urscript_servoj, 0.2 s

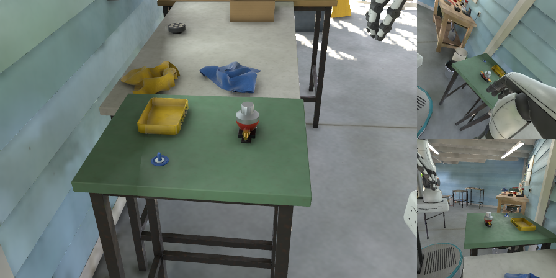R joints 109 12 96 2 105 -149, 23 -465 1103, 0 0 -100, 100 0 0, 136, tips 21 -15 175, 30 148 177, 6 149 178, -18 150 173, -40 147 146. Torso joints 525. Camera 602 472 1458, -8 -84 -54, -99 12 -4
servoj([1.9065, 0.2085, 1.6757, 0.0283, 1.8315, -2.5987])
rq_move(0)
set_thumb([0.021, -0.015, 0.175])
set_index([0.030, 0.148, 0.177])
set_middle([0.006, 0.149, 0.178])
set_ring([-0.018, 0.150, 0.173])
set_little([-0.040, 0.147, 0.146])
set_torso([0.525])

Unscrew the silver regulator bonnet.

servoj([1.9061, 0.2075, 1.6676, 0.0237, 1.8414, -2.5978])
set_torso([0.514])
